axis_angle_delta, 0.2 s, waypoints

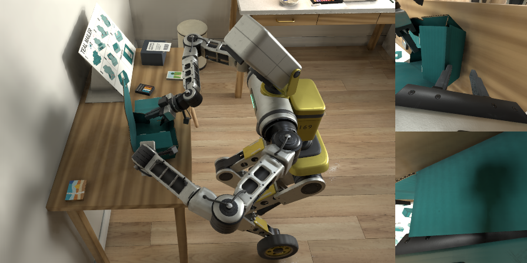R 504 -102 51, 87 -6 -49, 7 100 0, 3. L 483 133 60, 2 -58 -81, -2 81 -58, 43. Base. Camera 357 860 985, -4 -68 -73, -100 6 0

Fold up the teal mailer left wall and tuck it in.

right position: 0.1 0.0 -0.6; rotation: -0.37 -0.26 0.89 1.2; gripper: 0.0
left position: 0.0 2.2 -0.5; rotation: 1.00 0.07 0.00 3.9; gripper: 4.2
base: 0.0 0.0 0.0
